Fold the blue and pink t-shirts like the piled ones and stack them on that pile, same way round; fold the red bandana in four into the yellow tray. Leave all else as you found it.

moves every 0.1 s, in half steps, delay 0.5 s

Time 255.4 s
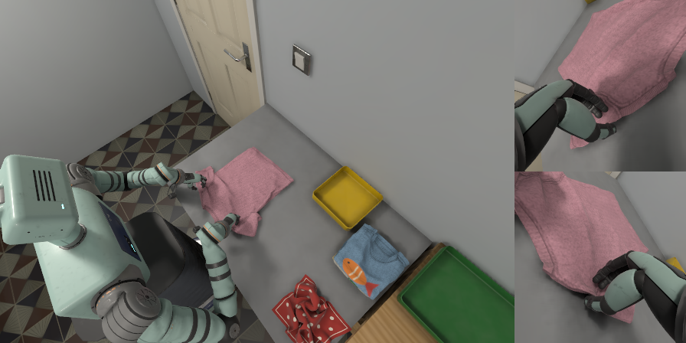C561 R442738323496600493551508586024t513521604i518558605m504558605e444719238 L403738370493600497409493459023t513479605i518443605m503443605e321726377

R492494486m500501500 L484496493
R496490493503498498500 L494492497503504496500m500499500
R498484501507494496500 L500484500503508494500
R501476506507492496500 L505476504502508492500
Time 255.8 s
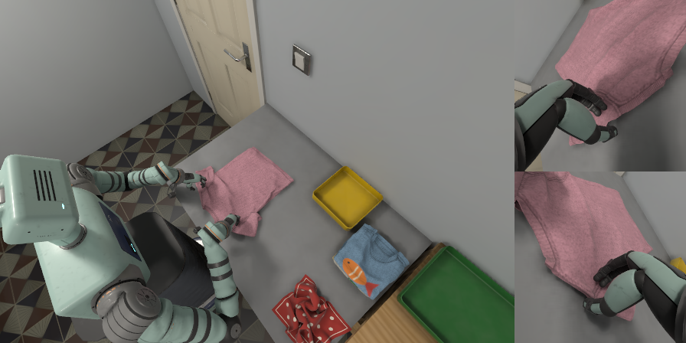C561 R442738321494599491549511587031t512518604i518561605m504561605e444718237 L401738369490599496409489459030t513482605i518439605m503439605e320727376

R503470510507492496500 L507468505502508492500
R504464511507492496500 L510464506503508494500
R507462512507492496500 L513464507503508494500
R510466513505492497500 L514466508502508495500
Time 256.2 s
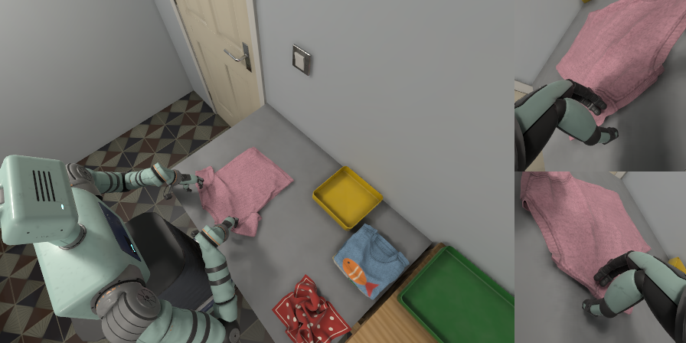C561 R441736320496600493547508588033t512517604i518562605m504562605e444718234 L399736369493600497408492461033t512483605i518438605m503438605e318726377

R514468513503492498500 L516466507502508495500
R520468512502492499500 L519468505501510497500
R529468511500492500500 L521470504500510500500
R538470511500492500500 L524470505500510500500
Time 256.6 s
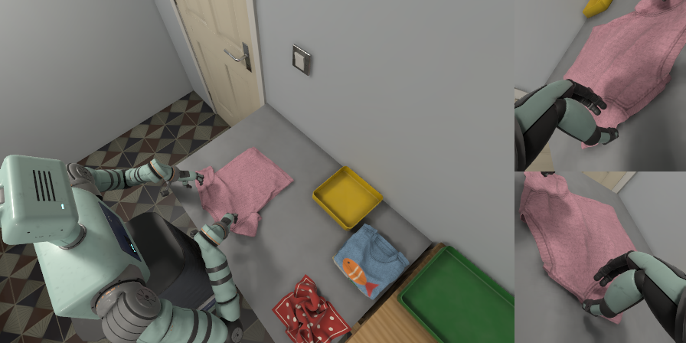C561 R442730322499600498543502590033t512517604i518562605m504562605e446716236 L402730370497600499406497466033t512483605i518438605m503438605e320725379

R544470510500492500500 L528468505500510500500
R551470510500492500500 L532468505500510500500
R557468512502492499500 L534468504500510500500
R563468511502492499500 L537470505500508500500
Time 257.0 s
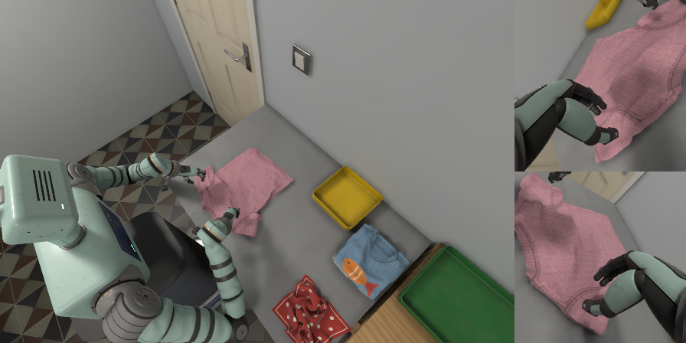C561 R446723325500600500537500593033t512517604i518562605m504562605e451713238 L406724372500600500404500473033t512483605i518438605m503438605e325723383

R568468511500492500500e518478513 L539470504499508498500
R575468511500492500500 L543468504501510497500
R570470511502492499500 L540470503502510499500
R542482506 L523480501
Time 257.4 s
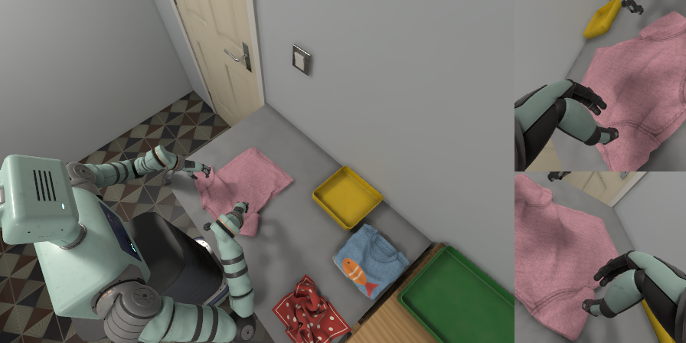C561 R457717328500600500531500595033t512517604i518562605m504562605e457706240 L413717373500600500402500480033t512483605i518438605m503438605e334719388

R513492502
L497496499499500498500
hold
hold
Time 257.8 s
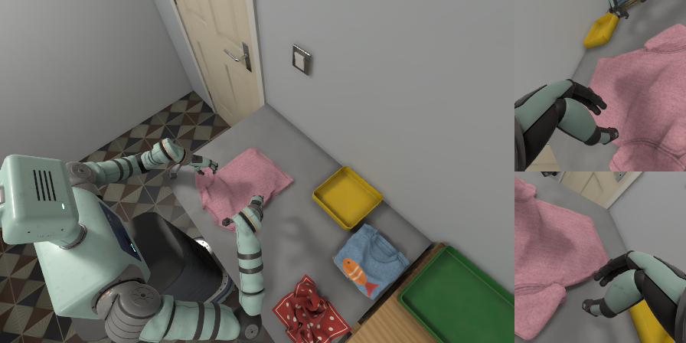C561 R473711330499600500525500597033t512517604i518562605m504562605e462701242 L422711374500600500401500488033t512483605i518438605m503438605e344714391

hold
hold
R499496498 L497496499
R497494499e506504506 L497494499e509506504
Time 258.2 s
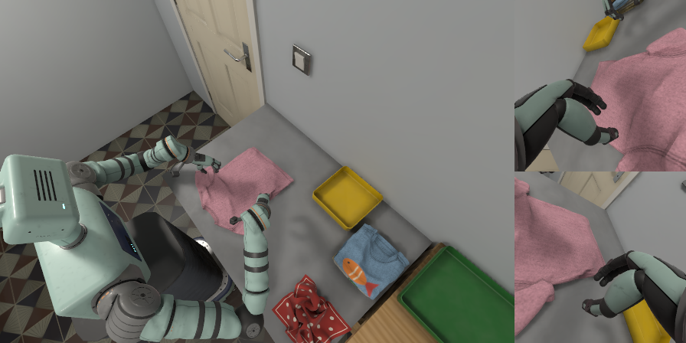C561 R477710331500600500523500597033t512517604i518562605m504562605e464699243 L424710374500600500401500489033t512483605i518438605m503438605e348712392

R497494499e513508507 L497494499e515508510
Re517510506 Le520510519
Re522510506 Le522506527
R497494499e525512509 Le526506534
Re528512510 L497494499e527502540
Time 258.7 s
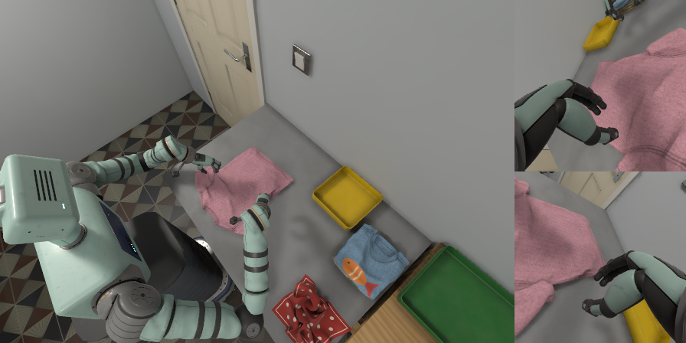C561 R477710331500600500524500597033t512517604i518562605m504562605e464699243 L424710374500600500401500489033t512483605i518438605m503438605e348713392

Re529512511 Le528500542
Re529512511 Le529496544
Re529512511 Le526494543
Re528510510 Le524492539
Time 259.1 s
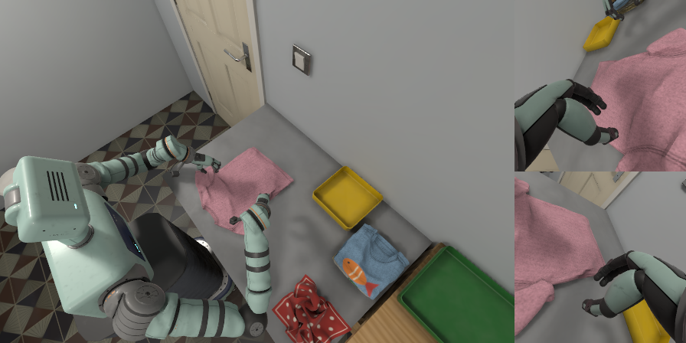C561 R477710331500600500524500597033t512516604i518562605m504562605e467701244 L424710374500600500401500489033t512483605i518438605m503438605e351714396

R499496498e524508510 L497496499e521492534
Re521508509 Le517496527
R497496499e517506509 Le515498519
R497498499e509506509 L497498499
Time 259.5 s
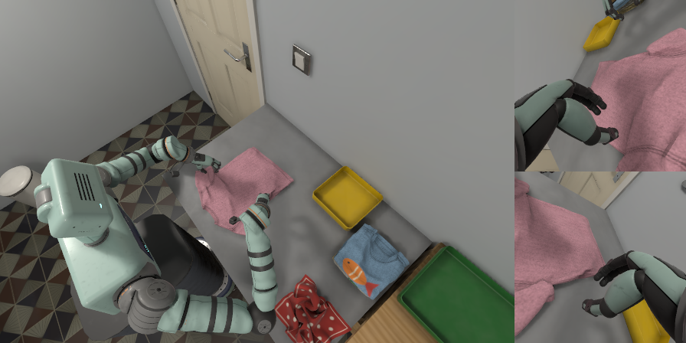C561 R477710331500600500524500597033t512516604i518562605m504562605e475704246 L424710374500600500401500489033t512484605i518438605m503438605e358714408

hold
hold
hold
hold
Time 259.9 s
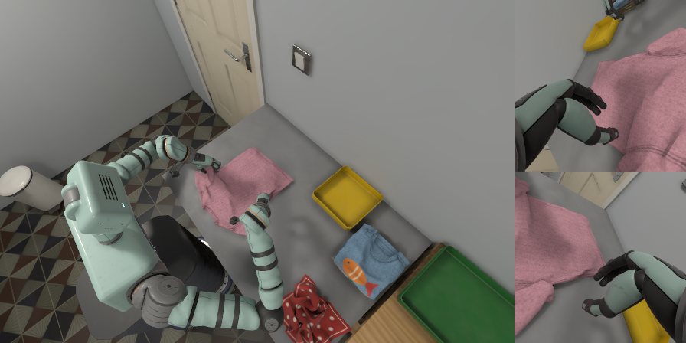C561 R477710331500600500524500597033t512516604i518562605m504562605e479705247 L424710374500600500401500489033t512484605i518438605m503438605e362712413

hold
Le497496504
L499498498e485466522
Le469434535
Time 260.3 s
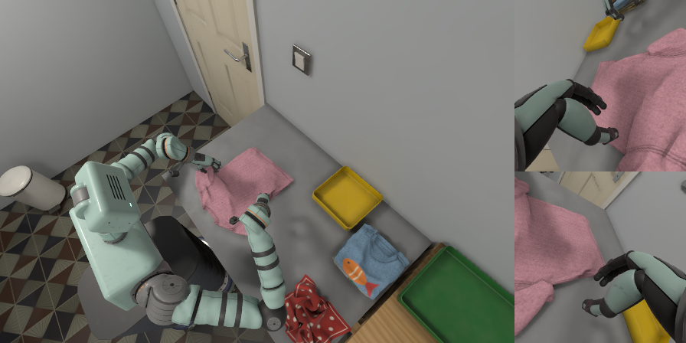C561 R477710331500600500524500597033t512516604i518562605m504562605e480706247 L424710374500600500401500489033t512484605i518438605m503438605e363712415

Le462418535
Le461412529
Le464408522
Le468410516
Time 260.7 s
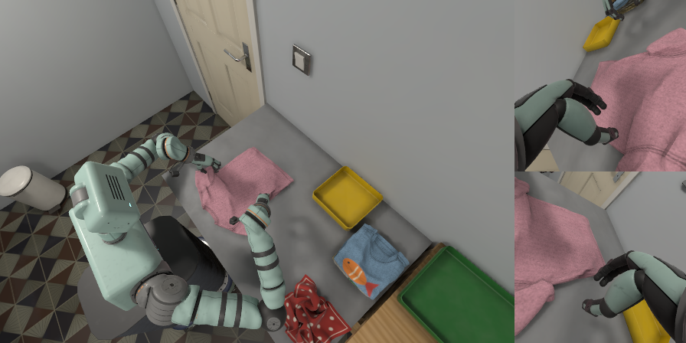C561 R477710331500600500524500597033t512516604i518562605m504562605e480706247 L424710374500600500401500489033t512484605i518438605m503438605e361708417

Le473410506
Le477412499
Le484432495
hold
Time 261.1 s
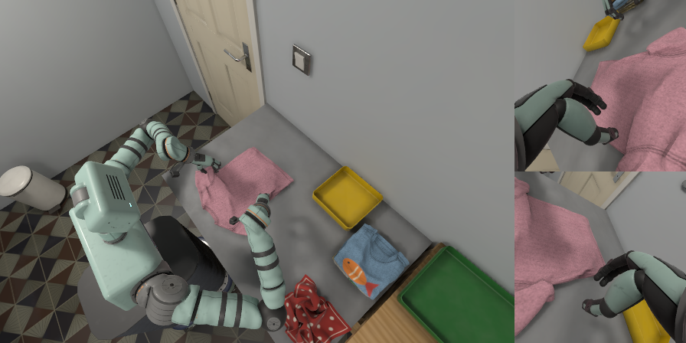C561 R477710331500600500524500597033t512516604i518562605m504562605e480706247 L424710374500600501401500489033t512484605i518438605m503438605e355693423

hold
hold
Re503484494
R497496499e509450475
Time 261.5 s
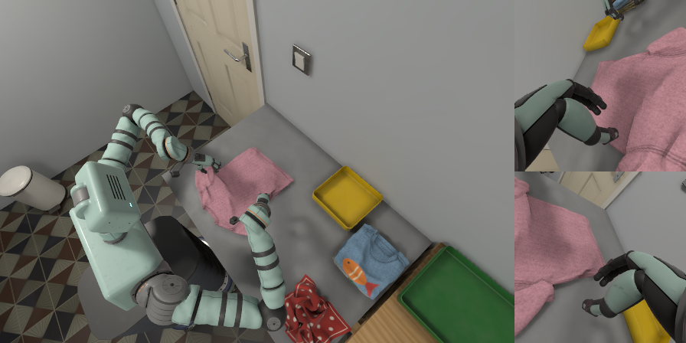C561 R477710331500600500524500597033t512516604i518562605m504562605e480706247 L424710374500600500401500489033t512484605i518438605m503438605e349673425

Re509426463
Re506418465
Re501418470
Re496420477
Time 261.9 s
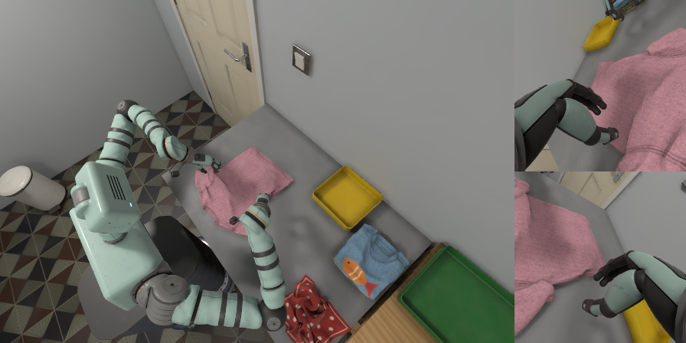C561 R477710331500600500524500597033t512516604i518562605m504562605e480706247 L424710374500600500401500489033t512484605i518438605m503438605e348669424

Re494426485
Re492432490
Re493446495
hold
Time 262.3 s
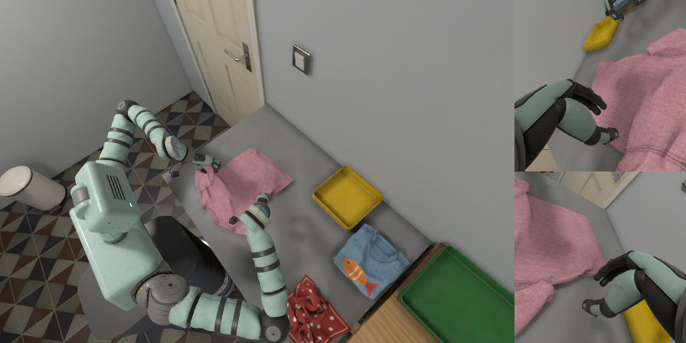C561 R477710331501600500524500597033t512516604i518562605m504562605e482691240 L424710374500600500401500489033t512484605i518438605m503438605e348669424

hold
hold
R501498502 L499498498
R507500512500498500500 L506498490500502500500
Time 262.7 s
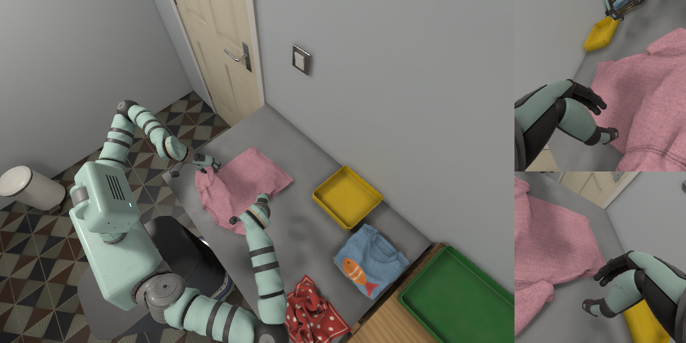C561 R477710331500600500524500597033t512516604i518562605m504562605e480674235 L424710374500600500401500489033t512484605i518438605m503438605e348669424

R515504526500494500500 L513498479500506500500
R522508536500492500500 L519500473500506500500
R524508539500492500500 L520502470500506500500
R525508541500492500500 L523502467500508500500
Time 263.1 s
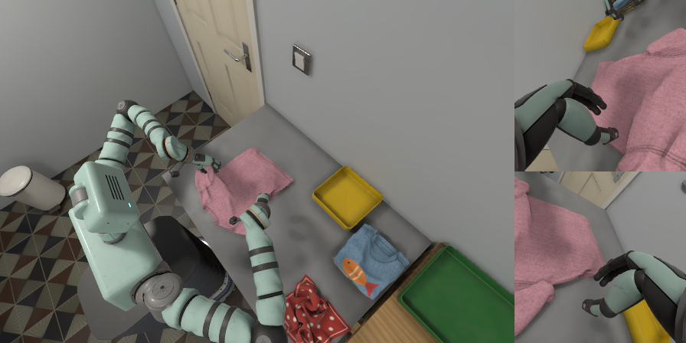C561 R477710331500600500524500597033t512516604i518562605m504562605e480671235 L424710374500600500401500489033t512484605i518438605m503438605e348669424

R524510544500490500500 L524502464500510500500
R527512545502488499500 L526504460499510498500
R528512546501488497500 L527506458499510498500
R528512546501488497500 L529508457500510500500
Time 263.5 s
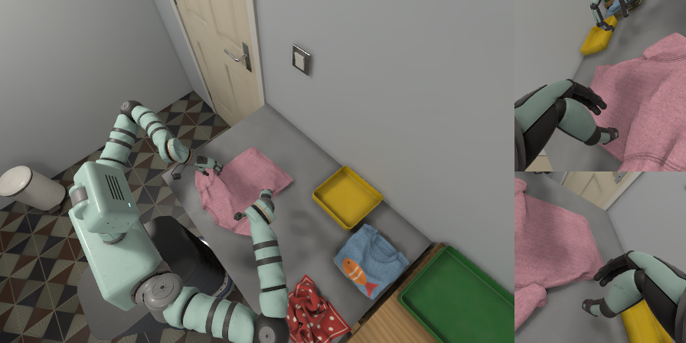C561 R480711336500600500520500598033t512516604i518562605m504562605e482673240 L427710370500600500400500492033t512484605i518438605m503438605e353669423

R525514545502488499500 L530510456500510500500
R523516542500488500500 L531510453499512498500
R521518538500488500500 L532512450499512498500
R519518535502488499500 L532512450501512497500
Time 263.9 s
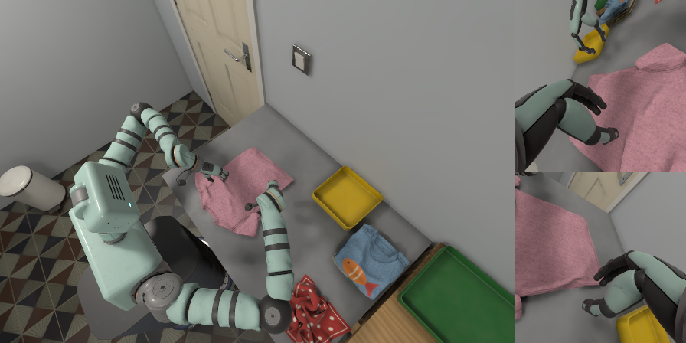C561 R487715347499600500511500599033t512516604i518562605m504562605e484679252 L434712361500600500400500500033t512484605i518438605m503438605e366671420

R516518532502490499500 L532514450501512497500
R514518529502494499500 L533516448499512498500
R514518529502494499500 L533518445499512498500
R511520528502494499500 L533520440498512497500
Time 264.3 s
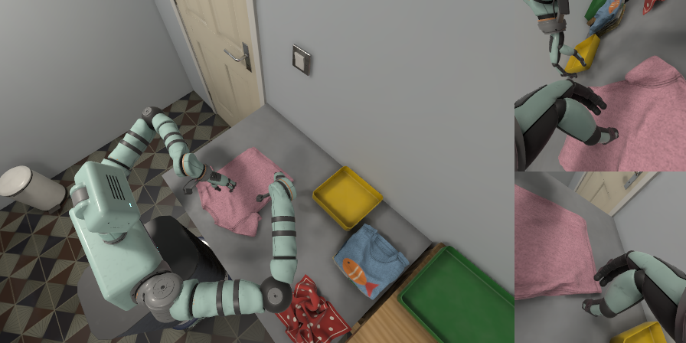C561 R493718356499600499503501600033t512516604i518562605m504562605e484683261 L440714353499600500400499507033t512484605i518438605m503438605e374673416

R510522526501494497500 L534522438498510497500
R510522522501494497500 L533524440500510496500
R507520517502496499500 L531524444500512496500
R504520511502496499500 L526524449498512497500
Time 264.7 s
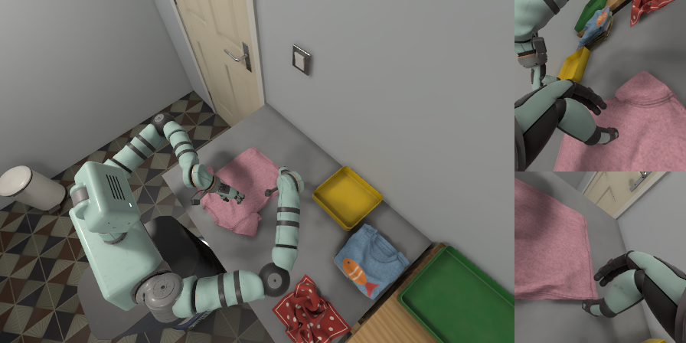C561 R497723363499600500495500600033t512516604i518562605m504562605e483687269 L448718342500600500401500516033t512484605i518438605m503438605e385677409

R500518509502496499500 L522526458498510497500
R498518505502496499500 L517526468498508497500
R497518502 L511526478498508497500
R497518499 L505524488501506497500
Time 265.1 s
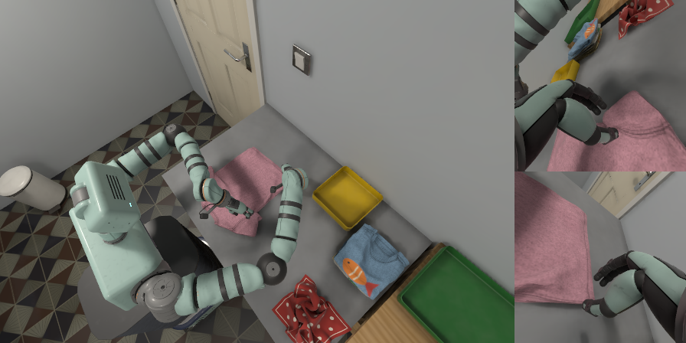C561 R500728369499600500490500600033t512516604i518562605m504562605e482690277 L456724328501600500403501524033t512484605i518438605m503438605e395682399

R497516499 L502524495
R497514499 L501522497499502498500
R496514497 L499522498
R495512498 L497522499
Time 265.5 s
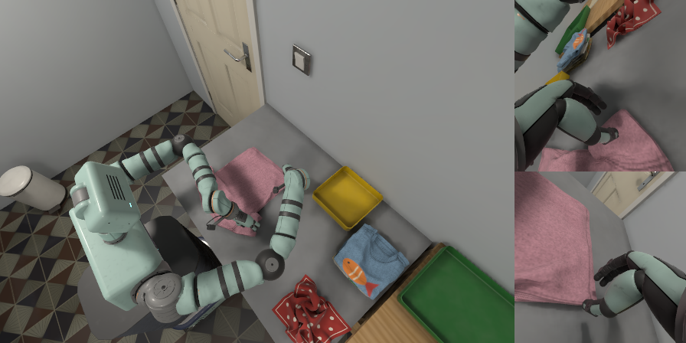C561 R501733371499600501487498599033t512516604i518562605m504562605e480693280 L461730319503600499405503532033t512484605i518438605m503438605e400688391

R496510500 L497518499
Re499498507 L498508501
hold
hold
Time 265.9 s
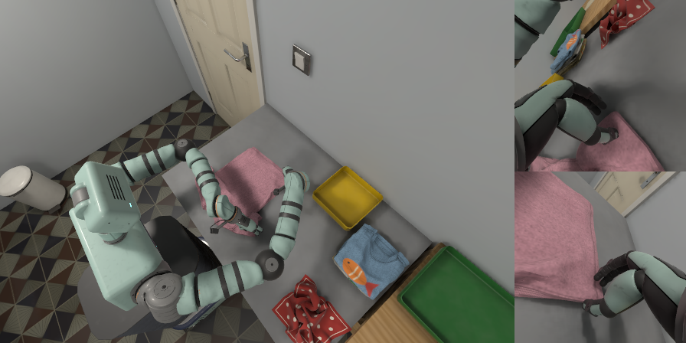C561 R502738371499600502487498599033t512516604i518562605m504562605e480696280 L463737317504600499406504535033t512484605i518438605m503438605e400694389

hold
Rt501502500i500499500 L497502502t501498500i500501500m500501500
R498502501t501509499i500495499m500498500 Lt501493499i499504499m500503499
Rt502519496i499489498m500495499 L497502502t500499500i500501500m500501500
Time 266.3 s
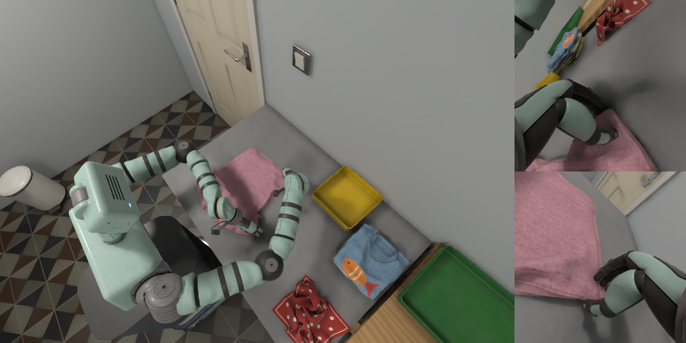C561 R501740371500600502487498599033t512516604i518561605m504562605e480696280 L463740317504600499406504535033t512483604i518438605m503438605e400695389

R498500501t502526492i499483496m500492498 L495502503t501491499i500505499m500503499
R498500501t502522492i499485496m500491498 Lt502482495i500511497m500506498
R498500501i500489497m500493499 L496502500t503474491i499517495m500509497
R497498502t501508498m500495500 L496500500i499515496m500509498
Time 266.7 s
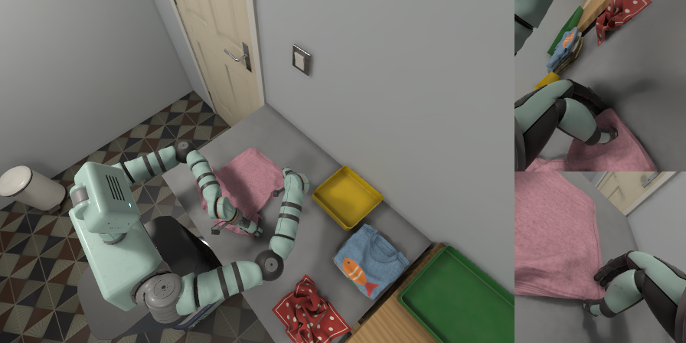C561 R501740371500600502487498599029t513519604i518560605m504561604e480696280 L462740317504600499406504535030t512482604i518439605m503439605e400695389

Rt500507498 L494496501t501486495m500507499
Rt500506498i500493498 L494496501i500511496m500506499
R497498502t500506498m500497500 L494498501t501486494i500512496m500506499
Rt500505498i500493498m500498500 L494498501i500513496
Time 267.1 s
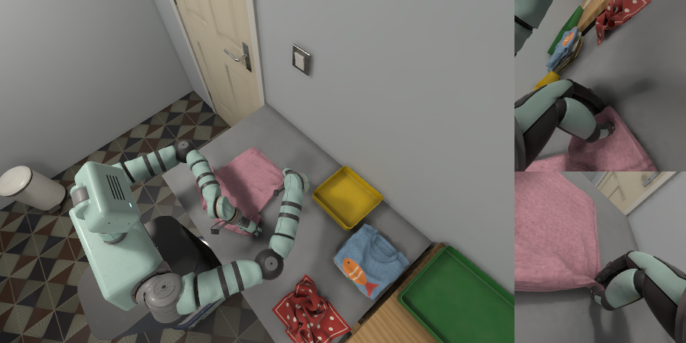C561 R501740372500600502487498599001t514537600i517549603m504553602e480696280 L462740317504600499406504535013t514470602i518447603m503443604e400695390

R497500502t500507498i499492498m500497500 L494496501m501506498
Rt501510496i499490497m500497499 Lt501485493i499514495
R498500501t501514494i499488496m500496499 L496498500t501484493m500507498
R498500501t502516492i499487494m500495498 L495498503t501482492i499515494m500507498
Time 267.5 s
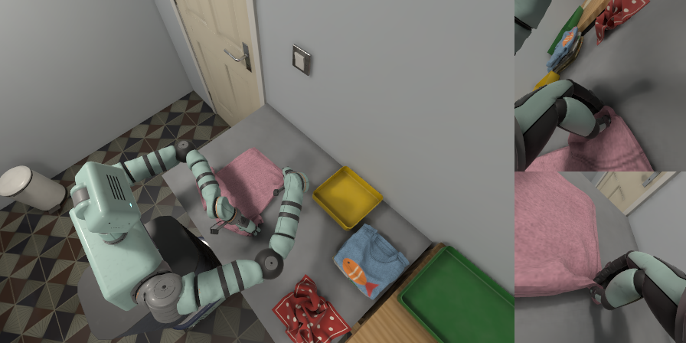C561 R501740372500600502487498599000t514537601i518549603m504550603e480696281 L461740317504600498406505535002t514464601i517450603m503449603e399696390

R497500502t502517492i499486494m500495498 L495498503i499516493
R497500504t502518491m500494498 L495498503t502481491i499517493m501508497
Rt503519491i501485493
L496498500
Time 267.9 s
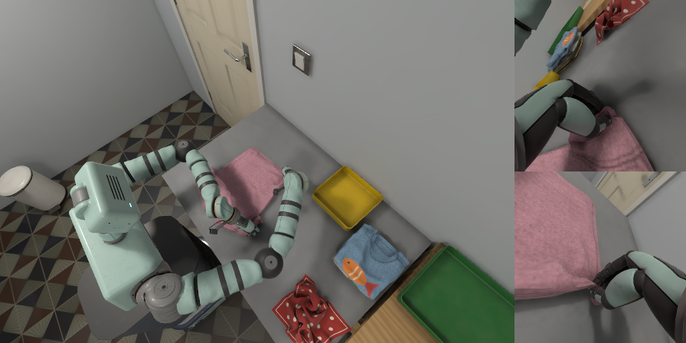C561 R501740373500600502487498599000t514536601i517547604m503548603e480696281 L460740317504600498406505535002t514464601i518451604m504451604e399696391

Ri500484493 Lt502480490
Rt502518491m501494498 Li499517492
Ri494489495
Rt502518491
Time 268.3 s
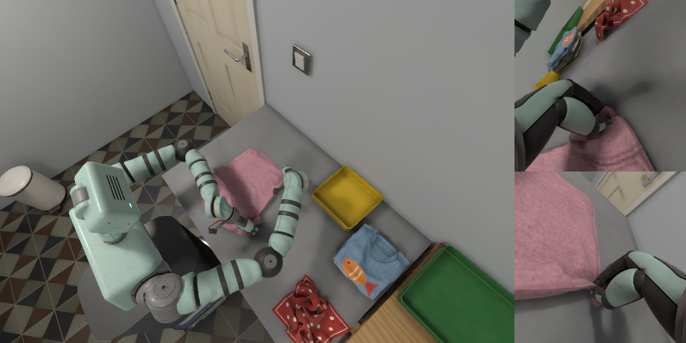C561 R501740373499600502487498599000t513536602i516547604m503547603e479696282 L460740318504600498406505535001t514464602i517451605m504452604e399696391

Ri494489495 Li503517493
Rt503518491i495487494m500493497
hold
hold
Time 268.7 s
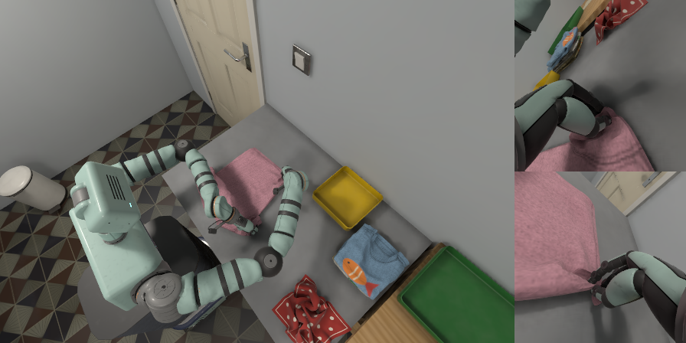C561 R501740373500600502487498599000t514538601i524543603m503546603e479696282 L460740318504600498406505535000t513464602i514451604m504452604e399696391

R497496499t504519490i496486493 L498488501500502500500
R497492499497498499500 L497478502499506498500
R497488502496496497500i497485493 L493470504496508497500
R495486503498496497500 L492466507496508497500
R491484505498498497500t506519490m502491496 L487464510498508497500
R491482505496498497500i498485493 L484462513498510497500
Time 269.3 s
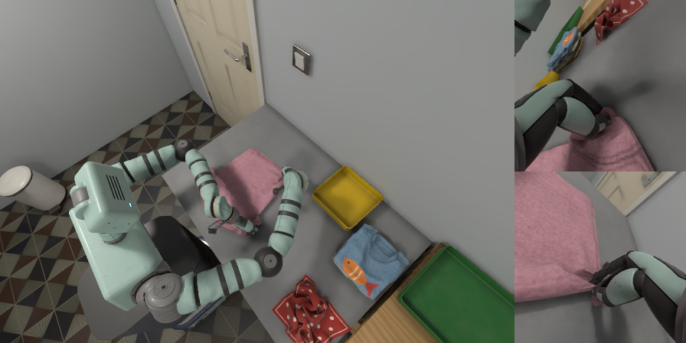C561 R501740373500600502487498599000t511539602i519545604m502546604e479696282 L460739318504600498407505535000t513464602i514451605m504452604e399695391

R488482507495496496500 L480462518496512497500
R487482510495496496500 L476462523496512497500
R486484512495496496500 L472468527496512497500
R484486513496494497500 L467472532495512496500
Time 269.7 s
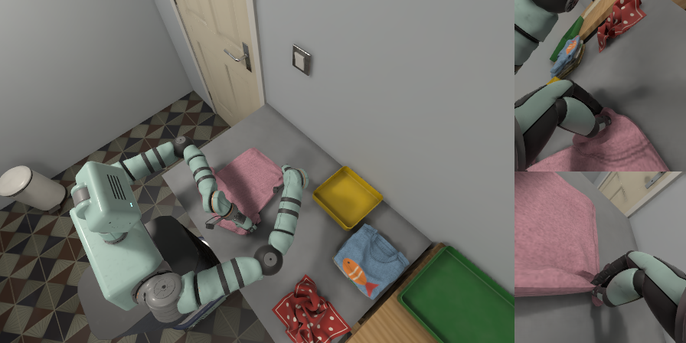C561 R501738374501600500484501599000t511539602i519544604m502547605e479694283 L458733319506600496409507541000t513464602i514451605m504452604e397692395

R481488515496494497500 L465478536497514495500
R479490516495496496500 L464484538497514495500
R481494515495496496500 L462492539498514497500
R481498515495496496500 L461502537496514497500m500508496
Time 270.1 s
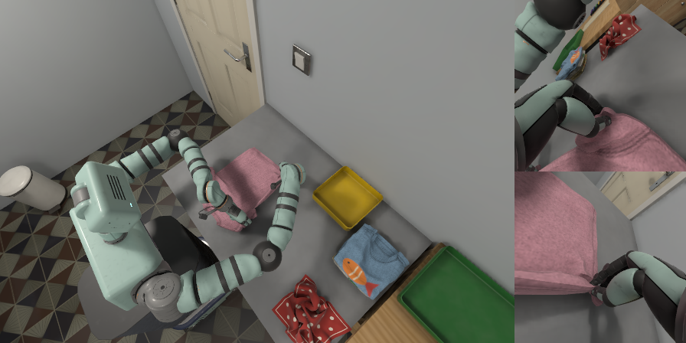C561 R499735376504600497482504598000t511539602i519544604m503547605e479692286 L455726323508599494413510548000t513464602i514451605m504452604e393689400

R483500514495496496500 L465510536495512496500
R483500514495494496500 L468516534497512495500
R485502510496494497500 L472520527498512497500
R486506508496496497500 L476524523498512497500
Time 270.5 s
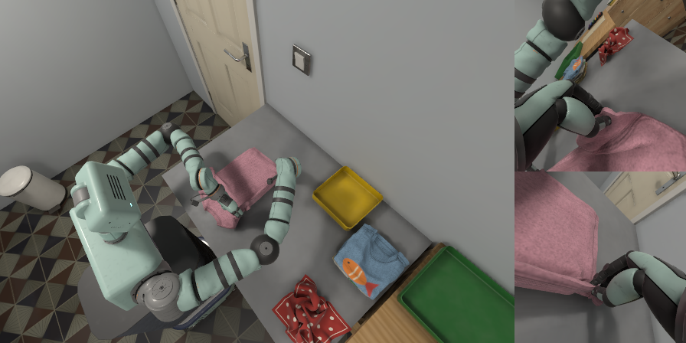C561 R496733379506600493478508597000t511539602i519544604m503547605e477690290 L448722332511599490419515556000t513464602i514451605m504452604e384689409

R490506506498496497500 L480526518498512497500i503518493
R491506505498496497500 L483528514498510497500
R493506504496498497500 L490526510498510497500
R496506500496498497500 L492524507500508496500t503479490i503518492
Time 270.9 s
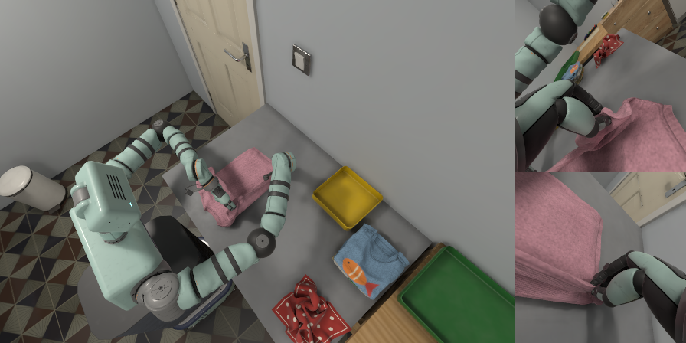C561 R492734383510599490475512596000t511539602i519544604m503547605e475690295 L441725339514598486425519563000t513464602i514451605m503453604e373693416

R495504498 L495522503498506497500
R496504497499498498500 L496520500499506498500
R499502498499498498500 Lt500478489i499519491m500508497
L498502497t500478489
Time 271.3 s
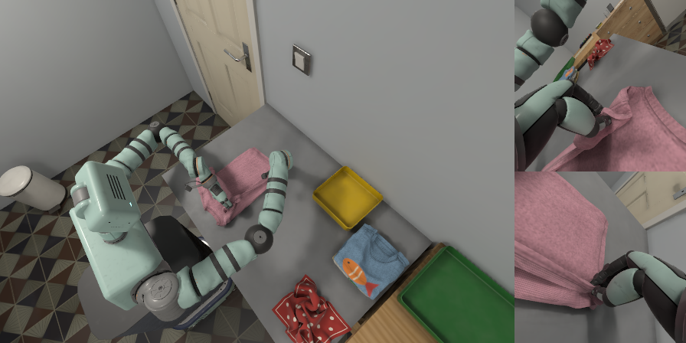C561 R491736384512599488472515595000t511539602i519544604m503547605e473690298 L437731344515597483431523569000t514465602i513451605m503453604e364698419

R498496497
hold
L499496498
R499496498502500503500t505517491i497487493 L499496498503502501500t501480490i501518492m501506497
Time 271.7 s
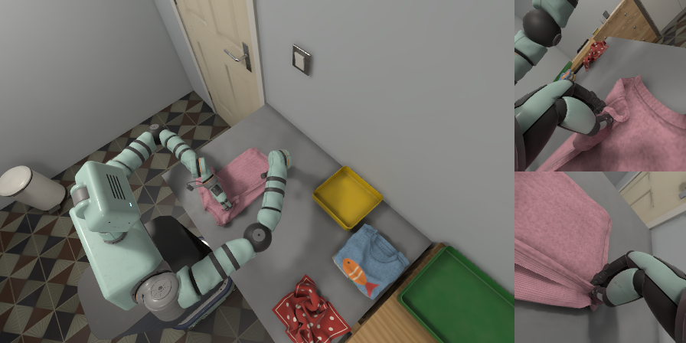C561 R490738385513598486471517594000t511539602i519544604m503547605e472691300 L436736345517597482435525572000t516464603i518451605m503454604e361702419

R499494498506502506500t503508497i498493497m500495498 L499496498506506503500t499489496i501512496m501502499
R500494496509506509500t502495502i498502500m500501500 L499498498507506505500t498502501i502502499m501497501
R500494496510506510500t501491503i498506501m500502500 L499498498508506507500t498507502i503499500m500495501
R499494498510504510500t502487503i499508501m501504500 L499496498508508507500t497509502i502497500m500493501
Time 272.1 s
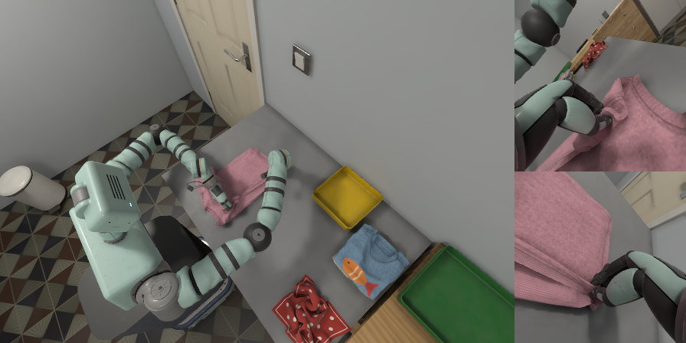C561 R490738385513598486471517594000t511539602i519544604m503547605e472690300 L436737344516597482435525572000t515464603i516451605m503455604e361702419

R498494501510504510500t503489502i498507501m501504500 L497496499508508507500t498509501m500494501
R497494499512506509500t501493500i499505500m500504500 L497496499510506506500t499507500i501496500m500495500
R499496498512506509500t500498500i500502500 L497496502511506508500t500503500i500497500m500498500
R499496498510504510500t499498500i501502500m500503500 L496496500509506509500t500502500i500496500m500498500
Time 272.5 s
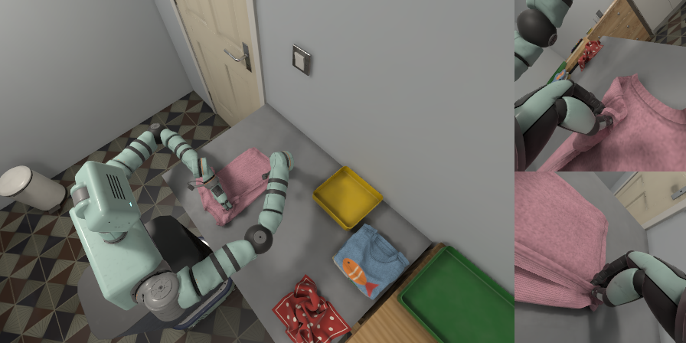C561 R491737385507599492473510596000t511535603i518546605m503548605e473692298 L436737345512598486438519576004t514467604i517451605m503452605e364699419

R498496501510504510500 L496498500508508507500m500498500
R497496502510506510500t500497500i500503500m500503500 L497498502508508507500t500503500i500496500m500496500
R497496502510506510500 L495496503508506507500
R496496500509504509500t500497500i500503500m500503500 L493496504508506507500t500504500i500497500m500497500
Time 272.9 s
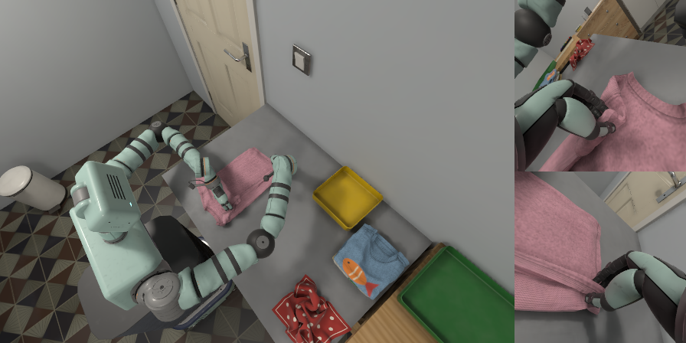C561 R490737386500600500476500597015t513525605i517553605m503553605e474694295 L435736345507600493441510580017t512476605i518447605m503446605e368695418

R496496500508504507500i500502500 L493498504507506505500m500498500
R495496503507504505500 L493498508506504503500
R492498507 L494498517
R488498511 L492498527
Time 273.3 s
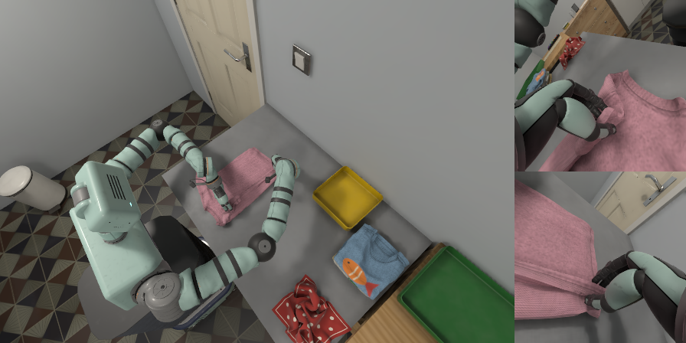C561 R490737387492599508480491598020t513523605i518555605m503556605e475697293 L435736346501600499445502584023t512478605i518443605m503443605e371692417

R486496512 L491498537
R484496513 L490498540
R484498513 L490498540
R486498512 L490498540
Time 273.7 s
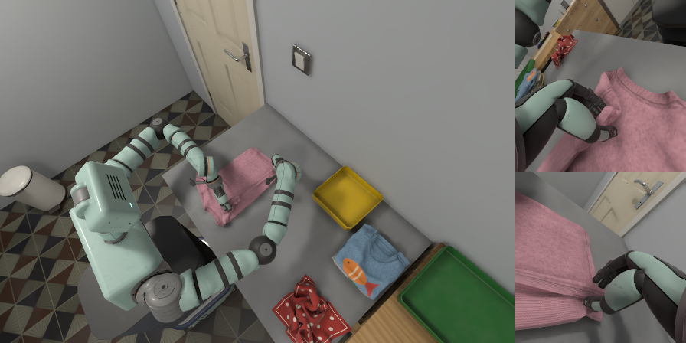C561 R489737388488598513483485597024t512521605i518557605m504558605e475699292 L433737349498600503448496585027t512481605i518441605m503441605e371690418

R486496512 L487498539
R485496515 L485498538
R485496515500500500500 L481498540
R484496513 L483498539
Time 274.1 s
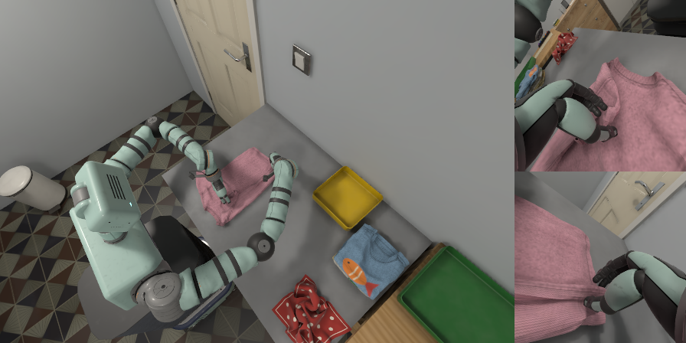C561 R487737391488598513483485597024t512521605i518557605m504558605e474699294 L432737356498600503448497585028t512481605i518441605m503441605e366690420

R488498511 L485498538
R490496506499500498500 L491498533500498500500
L497496527500494500500
R495488491496502497500t500499500i500501500m500501500e503486501 L501492522500488500500i500499500m500499500
